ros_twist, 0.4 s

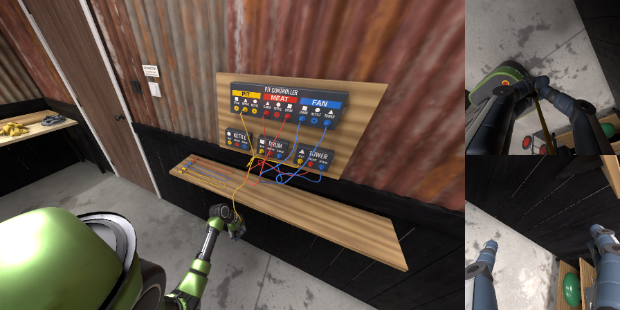R 383 -244 738, 85 -24 -47, 23 -63 74, 126, tips 0 -75 146, 12 74 147, -12 74 147. L 513 217 679, -5 -14 -99, 74 -67 6, 0, tips 0 0 141, 12 1 143, -12 -2 144. Base. Head 27 34. Camera 110 41 1515, 73 38 -57, 46 -89 0

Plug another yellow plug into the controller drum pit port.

right_twist: {linear: {x: 0.000, y: 0.000, z: 0.000}, angular: {x: 0.00, y: 0.00, z: 0.00}}
right_gripper: {position: 0.126}
right_thumb: {thumb_x: 0.000, thumb_y: 0.000, thumb_z: 0.000}
right_index: {index_x: 0.000, index_y: 0.000, index_z: 0.000}
right_middle: {middle_x: 0.000, middle_y: 0.000, middle_z: 0.000}
left_twist: {linear: {x: 0.016, y: 0.055, z: -0.057}, angular: {x: -0.31, y: 0.13, z: 0.48}}
left_gripper: {position: 0.000}
left_thumb: {thumb_x: 0.000, thumb_y: 0.000, thumb_z: 0.000}
left_index: {index_x: 0.000, index_y: 0.000, index_z: 0.000}
left_middle: {middle_x: 0.000, middle_y: 0.000, middle_z: 0.000}
cmd_vel: {linear: {x: 0.000, y: 0.000}, angular: {z: 0.000}}
head: {pan: 0.00, tilt: 0.00}
